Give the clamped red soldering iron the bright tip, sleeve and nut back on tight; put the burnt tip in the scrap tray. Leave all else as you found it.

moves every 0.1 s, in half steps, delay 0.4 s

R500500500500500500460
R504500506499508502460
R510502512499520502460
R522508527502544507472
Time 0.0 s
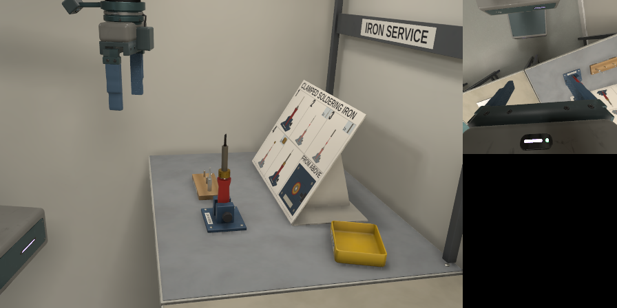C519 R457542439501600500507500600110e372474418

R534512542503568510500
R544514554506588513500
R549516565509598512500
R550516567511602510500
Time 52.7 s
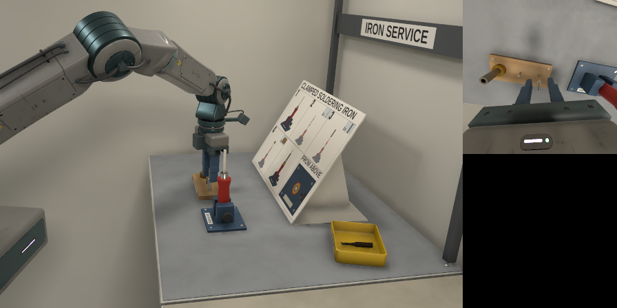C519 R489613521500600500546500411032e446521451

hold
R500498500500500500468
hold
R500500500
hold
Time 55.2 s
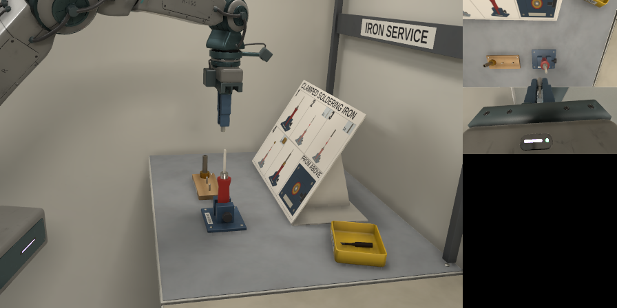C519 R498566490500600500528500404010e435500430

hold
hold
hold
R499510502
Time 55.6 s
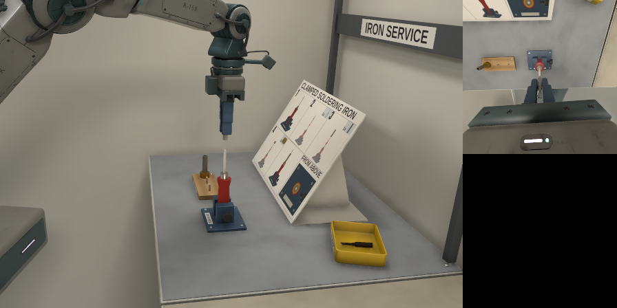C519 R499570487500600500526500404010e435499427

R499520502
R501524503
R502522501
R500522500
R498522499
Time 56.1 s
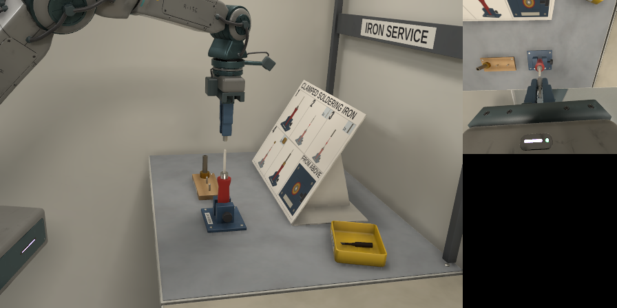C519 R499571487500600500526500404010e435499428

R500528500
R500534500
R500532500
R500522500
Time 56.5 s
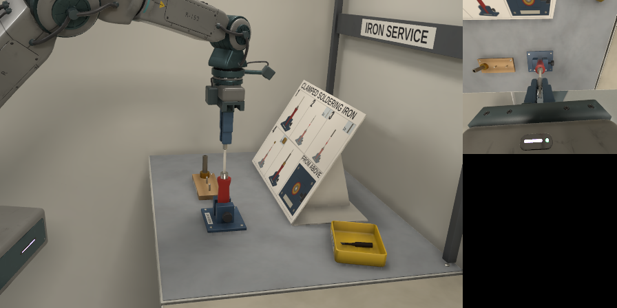C519 R499576487500600500526500404010e436500428

hold
hold
hold
R500500500500500500522
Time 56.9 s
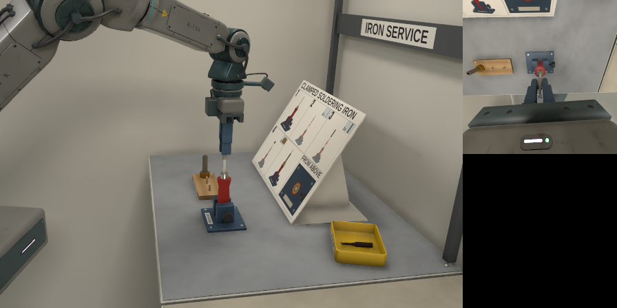C519 R499582487500600500526500404010e437502428

hold
hold
hold
R500492500
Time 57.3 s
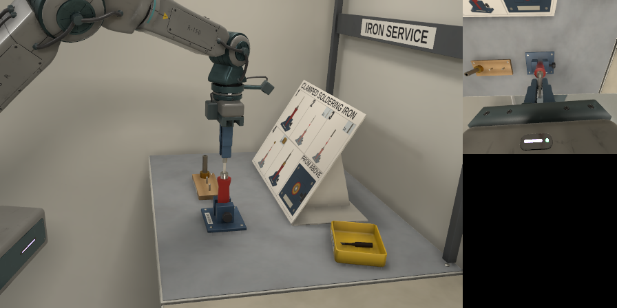C519 R499583487500600500526500404010e438502428

R500478500
R498454499
R500430500
R497420508
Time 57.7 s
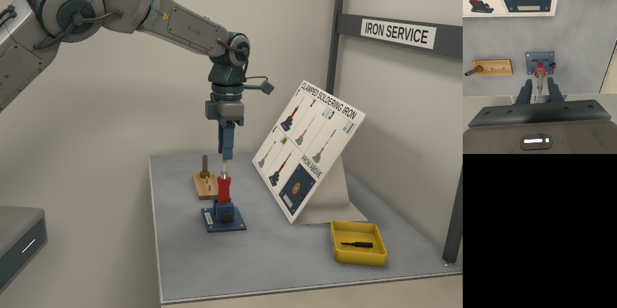C519 R499583487500600500526500404032e438502428

R493428525500496500500
R486458555499490502500
R480494584499486502500
R475524604500482500500
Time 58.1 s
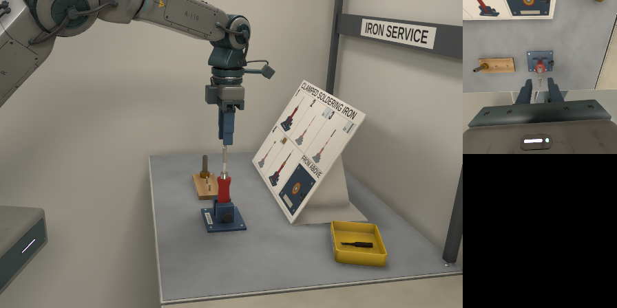C519 R499572487500600500526500403032e436500428

R471536613500480500500
R469542614500480500500
R471548615500480500500
R471552613501480498500
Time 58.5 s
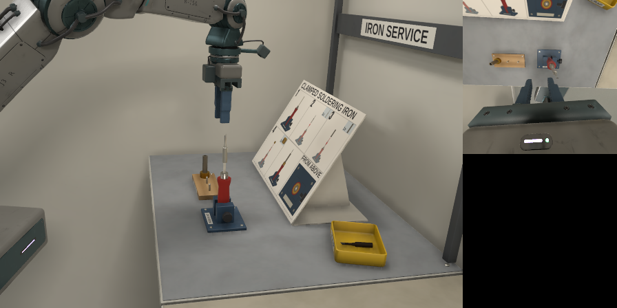C519 R495566500499600500533500406032e436502434

R472558607501482498500
R476568595500484500500
R480578578500486500500
R486580555
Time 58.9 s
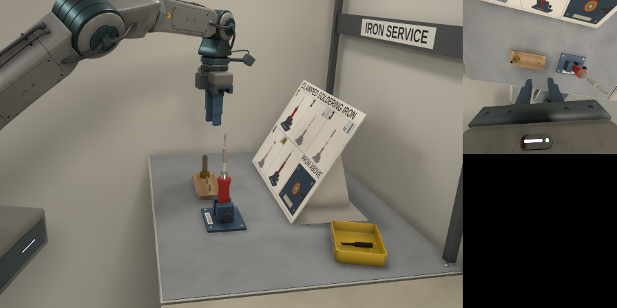C519 R489575524499600500547500412032e439511450

R493574530503496499500
R498558510
R499538502
R500520500
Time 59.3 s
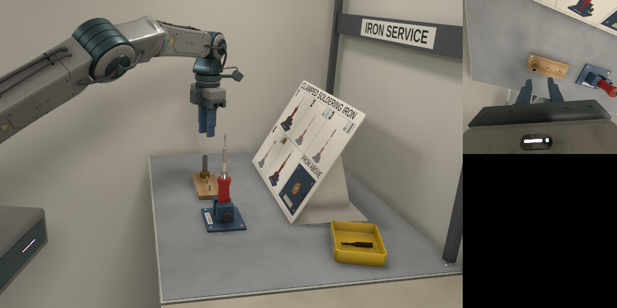C519 R484590542500600499556499417032e439525466

R500508500
hold
hold
hold
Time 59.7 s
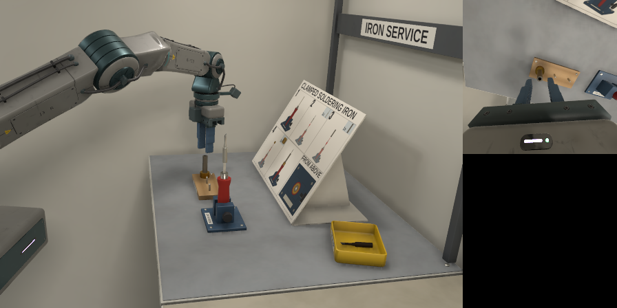C519 R484600545500600500557500418032e440530469

R501510498
R499524497
R498536499
R500540500
R500534500
R501522498
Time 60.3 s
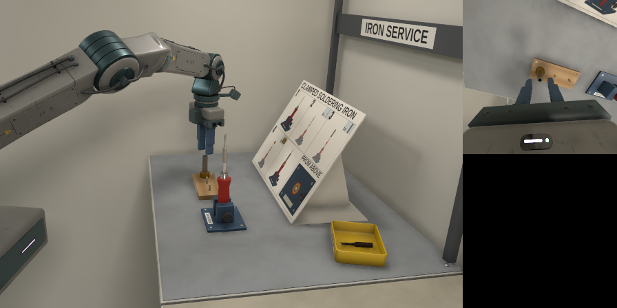C519 R484602545500600500557500418032e441531469

R500510500
hold
R500500500
hold
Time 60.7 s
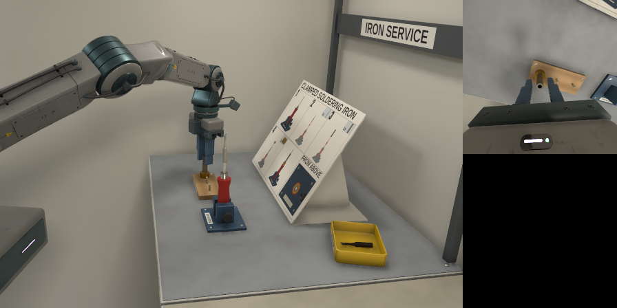C519 R484609545500600500557500418032e442533469

hold
hold
R500500500500500500468
hold
hold
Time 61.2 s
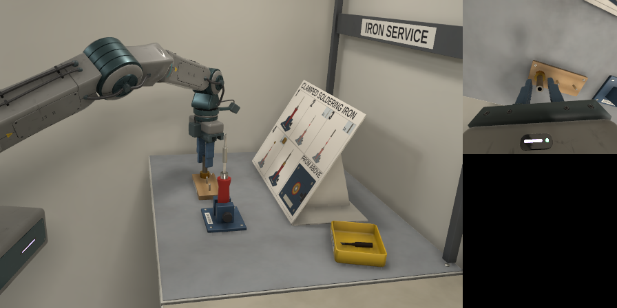C519 R484611545500600500557500418032e442534470

hold
R500494500
R500484500
R500468500
R499450497
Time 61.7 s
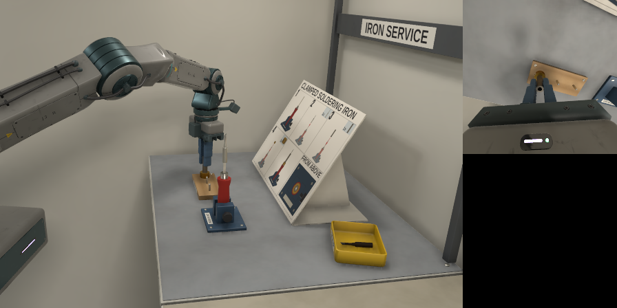C519 R484611545500600500557500418013e442534470

R501432498
R502418494
R502412490
R502408484500502500500
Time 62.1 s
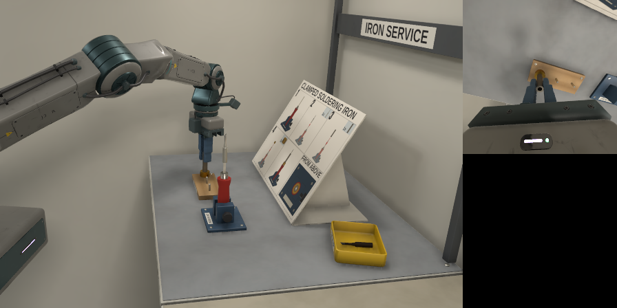C519 R484606545500600500557500418013e441533469

R505410474500504500500
R509414463500506500500
R515416448499510502500
R518414428499512502500
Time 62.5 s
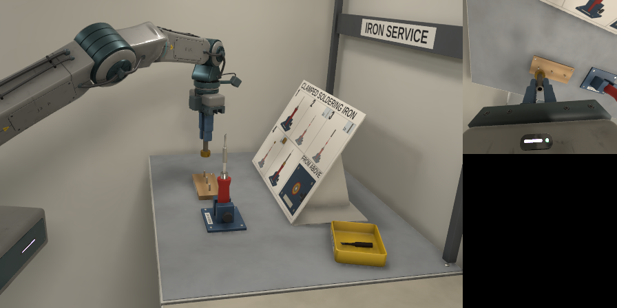C519 R484590544500600500557500418013e439527468

R522420410500516500500
R526432394500518500500
R529444387498518499500
R529452385498520499500e494454417
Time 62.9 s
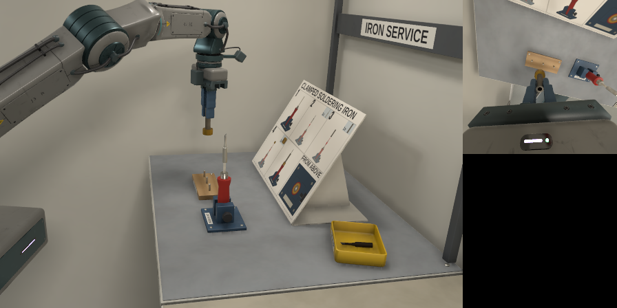C519 R486572535500600500552500415013e437519463

R529456387500520500500e491458420
R528462389500518500500
R525478403499516502500
R520498422499514502500
